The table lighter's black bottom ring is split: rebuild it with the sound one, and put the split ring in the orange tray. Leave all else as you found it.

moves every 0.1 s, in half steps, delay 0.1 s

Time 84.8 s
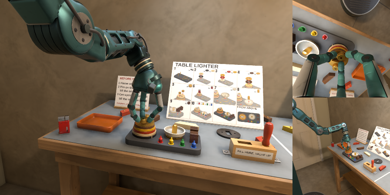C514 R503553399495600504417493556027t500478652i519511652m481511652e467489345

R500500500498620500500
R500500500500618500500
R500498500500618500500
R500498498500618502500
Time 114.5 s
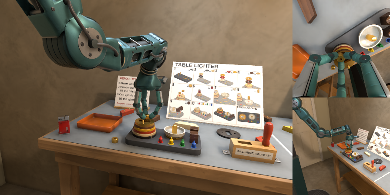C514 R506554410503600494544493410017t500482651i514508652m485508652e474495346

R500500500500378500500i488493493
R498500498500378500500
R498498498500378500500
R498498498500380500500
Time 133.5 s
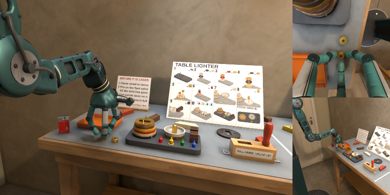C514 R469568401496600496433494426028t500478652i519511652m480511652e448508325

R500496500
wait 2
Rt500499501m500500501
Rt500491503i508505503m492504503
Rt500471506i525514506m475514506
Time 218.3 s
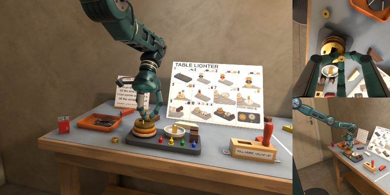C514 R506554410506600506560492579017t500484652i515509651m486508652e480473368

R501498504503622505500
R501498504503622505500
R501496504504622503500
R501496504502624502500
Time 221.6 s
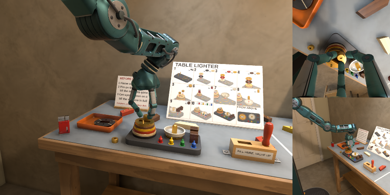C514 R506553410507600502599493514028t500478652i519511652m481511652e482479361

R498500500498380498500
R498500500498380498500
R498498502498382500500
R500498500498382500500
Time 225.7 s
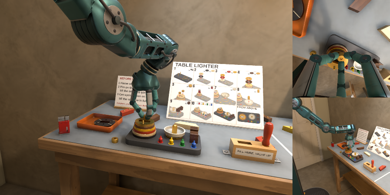C514 R506554410506600497588494452017t500483651i515508651m486508651e477489352

R502498502500620500500
R502498500500620500500
R502498500502620498500t500508497i490494495m510494495
R502498500500618498500t500506497i492496496m508496496
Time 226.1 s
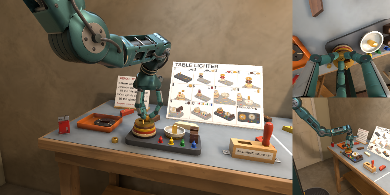C514 R506554410501600493522493403017t500483651i515508651m486508651e470497344

R500498500502594498500
R500498502502550500500
hold
Rt500507497i491495495m511493494
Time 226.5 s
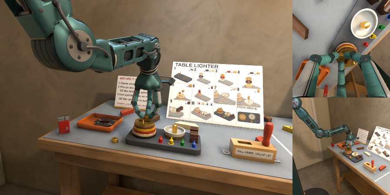C514 R506554410498600494480494402017t500484651i514508651m484509652e466499342

R498500500t500508497i490494495m513492493
Rm512493494
Rt500503499i496498498m505497498
Rt500499500i501500500m499500500
Rt500498500m499501500
Rt500498500i501501500m498501500
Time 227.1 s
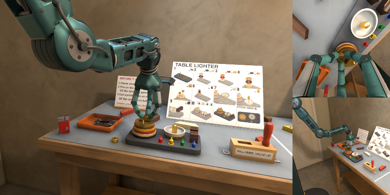C514 R506554411499600494480494402020t500482651i516509652m483510652e466499342

Rt500498500i501501500m498501500
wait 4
R500498500
R500484500
R502464500498498498500
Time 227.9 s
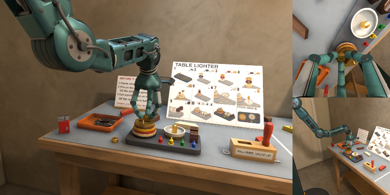C514 R506554410499600494480494402024t500481652i517510652m481511652e466499342

R519454497495478481500t500499500i501501500
R541456494490450460500t500498500i502501500m499500500
R555468496484430445500t500497501i502501501
R560478505483424441500i502501501
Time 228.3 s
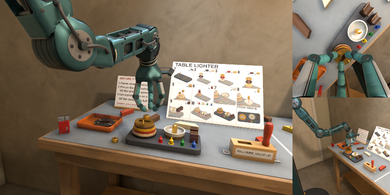C514 R512545410519598492501491400026t500479652i518510652m481511652e465499343

R556480517481422440500
R553476526481420440500
R543472535479418438500
R532468541479418440500
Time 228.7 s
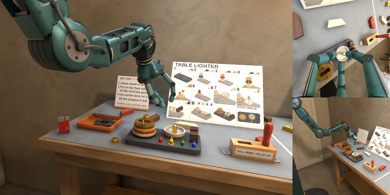C514 R524540414560580502545468417028t500478652i519511653m481511652e464500342

R519466549479418440500
R508464554478418442500
R494468556476418442500
R483468558476418442500
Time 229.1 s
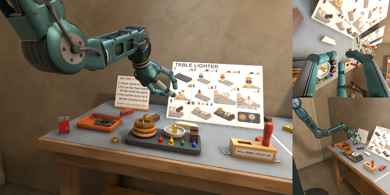C514 R528533425578553533562434457028t500478652i519511653m481511652e462501341

R469474558474418442500
R457480556474418444500
R444488552474418444500
R437494545474418446500
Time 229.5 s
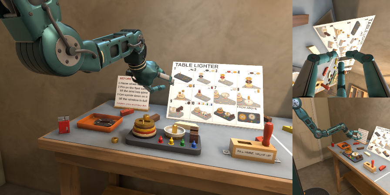C514 R523528436569534564546411498028t500478652i519511653m481511652e460501341

R430504536472418445500
R425510529470418445500
R420520518470416445500
R418528508470416447500
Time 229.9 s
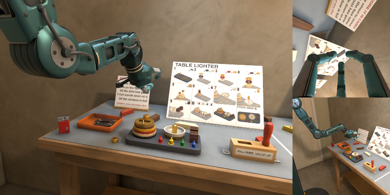C514 R506528445530530591493406533028t500478652i519511653m481511652e458502340

R420536494470418447500
R423542484468418447500
R431546473468418447500
R439550464465418448500
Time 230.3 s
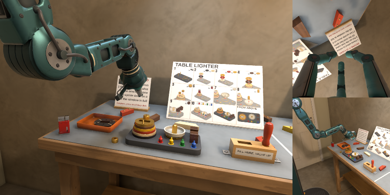C514 R488536443490547588440427532028t500478652i519511653m481511652e456503338

R450552454465418448500
R460554445463418448500
R473552437463418448500
R484550433463418448500
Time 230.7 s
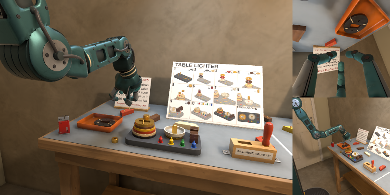C514 R478548433468574560408460501028t500478652i519511653m481511652e455504338

R499544429463418450500
R509540429461420450500
R520536432461420452500
R529536440462424454500
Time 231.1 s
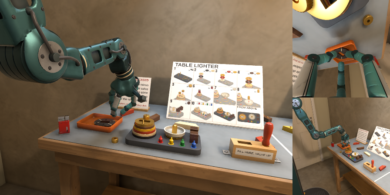C514 R478556419473593525409485460028t500478652i519511653m481511652e454504337

R529536454471442463500
R521538471482462475500
R510526485490482488500
hold
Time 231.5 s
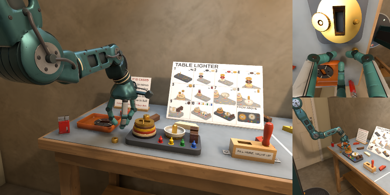C514 R484565408495600496432494427028t500478652i519511653m481511652e452505336

hold
hold
B497500500
B487500500
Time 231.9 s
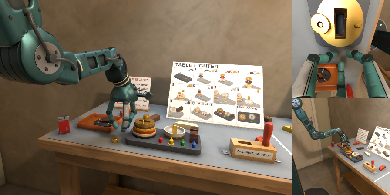C514 R484565408496600495432494427028t500478652i519511653m481511652e452505336

R498500498 B474500500
B468500502
B474500504
hold
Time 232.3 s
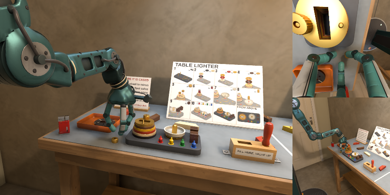C514 R481565399496600495432494427028t500478652i519511653m481511652e448505326

R503502507500498500500
hold
hold
hold
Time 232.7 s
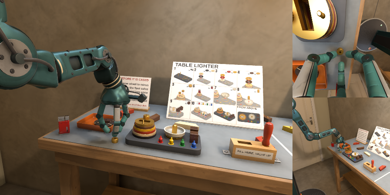C514 R479566399496600495433494426028t500478652i519511653m481511652e448505325

hold
hold
hold
hold
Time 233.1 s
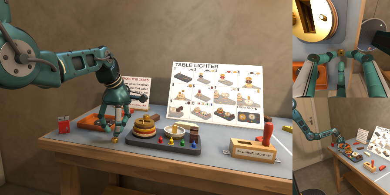C514 R479565397496600496433494426028t500478652i519511653m481511652e448505325

R503518505
R500528500
R499530496
R499524496
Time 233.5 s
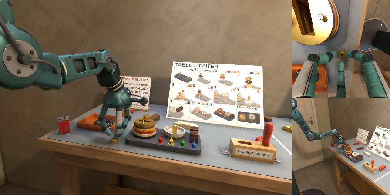C514 R480569398496600495433493426028t500478652i519511653m481511652e448505325

R500516498
hold
hold
hold
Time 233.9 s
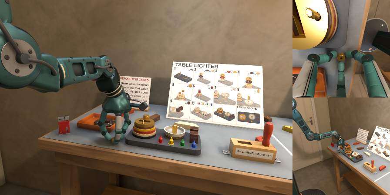C514 R480572397496600495433494426028t500478652i519511653m481511652e448505325

Rt500503500i497498500m502499500
Rt500505500i495497500m504498500
Rt500505500
Rt500501500i499499500m502499500
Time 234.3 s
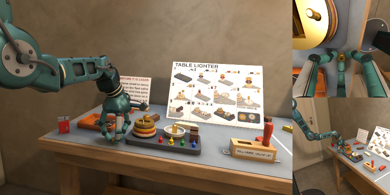C514 R480571397496600495433494426024t500480652i517510653m482510652e448505325

Rt500504498i495497497m505497497
Rt500508496i489494494m510494495
Rt500512494i485491491m515492492
R500488500i486492492
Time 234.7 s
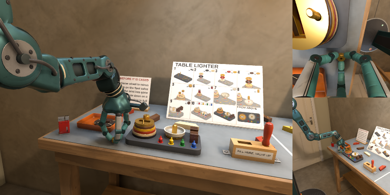C514 R480572397496600495433494426017t500483652i514508652m485509652e448505325

R500472500
R504448501500502500500t500510496
R510432501
R530424502500508500500
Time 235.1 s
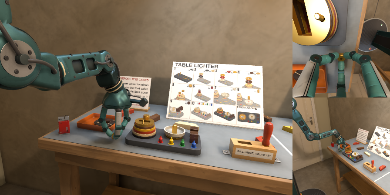C514 R480564397496600496432494427017t500484651i514508651m485509651e448505325

R548426503500514500500
R568444504500518500500
R574464505498520500500
R564482504498516500500
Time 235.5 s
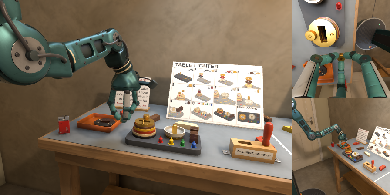C514 R491551398496600496425494434016t500484652i514508651m485509651e454502330

R544488503500512500500
R522494501500506500500
hold
hold
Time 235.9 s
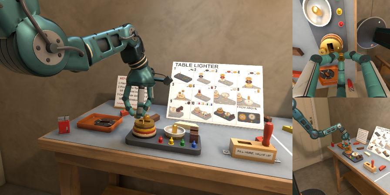C514 R499549399495600496421494439016t500484652i514508651m485509651e457500333

hold
R516500500
R530502501
R526508500
